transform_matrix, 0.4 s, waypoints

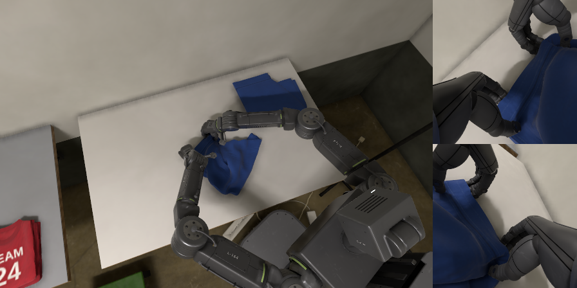R 662 -14 15, -5 -2 -100, 88 47 -5, 30, tips 12 10 105, 17 52 106, 3 53 105, -11 51 102, -24 75 92. L 641 111 14, -3 0 -100, -98 21 3, 30, tips 12 -10 105, 17 -54 105, 3 -51 106, -11 -52 102, -23 -76 91. Base. Camera 276 303 1080, 29 -27 -92, -67 -74 1
right matrix: -0.468 0.882 -0.049 0.662 0.884 0.467 -0.023 -0.014 0.003 -0.053 -0.999 0.015; gripper: 0.030; thumb: 0.012 0.010 0.105; index: 0.017 0.052 0.106; middle: 0.003 0.053 0.105; ring: -0.011 0.051 0.102; little: -0.024 0.075 0.092
left matrix: -0.210 -0.977 -0.026 0.641 -0.978 0.211 0.001 0.111 0.004 0.026 -1.000 0.014; gripper: 0.030; thumb: 0.012 -0.010 0.105; index: 0.017 -0.054 0.105; middle: 0.003 -0.051 0.106; ring: -0.011 -0.052 0.102; little: -0.023 -0.076 0.091
base: 0.000 0.000 0.000

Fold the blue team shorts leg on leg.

right matrix: -0.469 0.882 -0.045 0.663 0.883 0.469 -0.022 -0.013 0.002 -0.050 -0.999 0.011; gripper: 0.009; thumb: 0.012 0.012 0.105; index: 0.017 0.042 0.105; middle: 0.003 0.045 0.105; ring: -0.011 0.042 0.102; little: -0.024 0.075 0.091
left matrix: -0.210 -0.978 -0.021 0.642 -0.978 0.210 0.000 0.111 0.005 0.021 -1.000 0.011; gripper: 0.008; thumb: 0.012 -0.013 0.105; index: 0.017 -0.045 0.106; middle: 0.003 -0.042 0.106; ring: -0.011 -0.044 0.102; little: -0.023 -0.076 0.092
